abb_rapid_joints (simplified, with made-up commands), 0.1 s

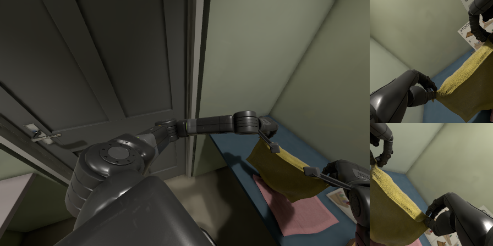R joints 32 14 -27 119 1 -89 25, 521 -125 274, 37 -4 -93, 93 9 36, 1, tips 16 41 123, 24 58 125, 7 55 126, -11 43 56, -22 42 51. L joints 51 33 -51 112 22 -72 40, 546 95 272, 36 -4 -93, -88 30 -36, 0, tips 16 -49 124, 26 -63 127, 6 -64 125, -10 -43 56, -22 -42 51. Torso joints 390. Base. Head 48 43. Camera 48 62 688, 49 55 -68, 74 -67 0
T_ROB_R: MoveAbsJ [32.2,14.2,-27.1,118.9,0.7,-88.6,24.7], v10, fine, tool0;
T_ROB_R: g_MoveTo 1.1;
T_ROB_R: Set_thumb [15.9,40.5,122.8];
T_ROB_R: Set_index [24.3,58.1,125.2];
T_ROB_R: Set_middle [6.5,55.2,125.8];
T_ROB_R: Set_ring [-10.5,43.2,55.7];
T_ROB_R: Set_little [-22.0,41.8,50.9];
T_ROB_L: MoveAbsJ [51.3,32.9,-51.1,111.8,22.4,-71.9,40.3], v10, fine, tool0;
T_ROB_L: g_MoveTo 0.0;
T_ROB_L: Set_thumb [16.3,-48.6,124.1];
T_ROB_L: Set_index [25.6,-62.7,126.9];
T_ROB_L: Set_middle [6.4,-64.3,125.4];
T_ROB_L: Set_ring [-10.5,-42.6,55.9];
T_ROB_L: Set_little [-21.9,-41.8,50.9];
Set_torso [390.1];
Set_base [0.0,0.0,0.0];
Set_head [48.0,42.7];

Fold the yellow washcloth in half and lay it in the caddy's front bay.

T_ROB_R: MoveAbsJ [28.9,7.6,-21.8,118.9,-3.5,-88.2,17.0], v300, fine, tool0;
T_ROB_R: g_MoveTo 0.0;
T_ROB_R: Set_thumb [17.0,56.3,116.6];
T_ROB_R: Set_index [21.4,48.0,121.2];
T_ROB_R: Set_middle [5.4,43.5,119.7];
T_ROB_R: Set_ring [-10.8,43.5,55.5];
T_ROB_R: Set_little [-21.5,41.7,50.9];
T_ROB_L: MoveAbsJ [51.2,32.9,-51.2,111.8,22.2,-71.8,40.4], v20, fine, tool0;
T_ROB_L: Set_thumb [17.9,-69.3,114.9];
T_ROB_L: Set_index [22.2,-47.0,121.6];
T_ROB_L: Set_middle [5.9,-53.1,120.7];
T_ROB_L: Set_ring [-10.7,-42.4,55.8];
T_ROB_L: Set_little [-21.3,-41.0,51.3];
Set_torso [391.4];
Set_base [-0.1,0.0,0.0];
